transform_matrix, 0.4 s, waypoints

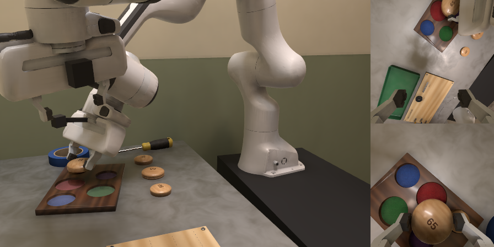R 623 -195 64, 45 29 -84, 55 -84 0, 64. L 605 14 240, -4 -17 -98, -86 -49 12, 80. Camera 550 558 343, -24 -94 -26, -97 24 0
right matrix: 0.707 0.546 0.449 0.623 0.462 -0.838 0.292 -0.195 0.536 0.002 -0.844 0.064; gripper: 0.064
left matrix: 0.502 -0.864 -0.044 0.605 -0.855 -0.488 -0.173 0.014 0.128 0.125 -0.984 0.240; gripper: 0.080

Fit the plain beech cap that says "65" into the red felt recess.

right matrix: 0.704 0.552 0.447 0.640 0.467 -0.834 0.295 -0.183 0.535 0.001 -0.845 0.053; gripper: 0.054
left matrix: 0.501 -0.864 -0.044 0.605 -0.856 -0.488 -0.173 0.014 0.128 0.125 -0.984 0.240
